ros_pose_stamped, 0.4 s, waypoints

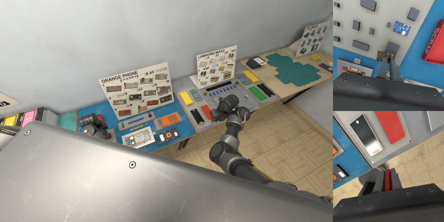R 532 -211 141, 0 0 -100, 36 -93 0, 16. L 273 502 64, 0 0 -100, 71 70 0, 9. Base. Camera 115 17 841, 50 13 -86, 26 -97 0
right_pose: {position: {x: 0.5320, y: -0.2113, z: 0.1407}, orientation: {x: -0.983, y: -0.183, z: -0.001, w: 0.000}}
right_gripper: {position: 0.0159}
left_pose: {position: {x: 0.2732, y: 0.5019, z: 0.0641}, orientation: {x: 0.387, y: 0.922, z: -0.001, w: 0.002}}
left_gripper: {position: 0.0090}
base: {forward: 0.0000, left: 0.0000, turn_left: 0.000}

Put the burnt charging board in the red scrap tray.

right_pose: {position: {x: 0.5319, y: -0.2114, z: 0.1410}, orientation: {x: -0.983, y: -0.183, z: -0.001, w: 0.000}}
right_gripper: {position: 0.0004}
left_pose: {position: {x: 0.2907, y: 0.5943, z: 0.0637}, orientation: {x: 0.374, y: 0.927, z: 0.002, w: -0.001}}
left_gripper: {position: 0.0069}
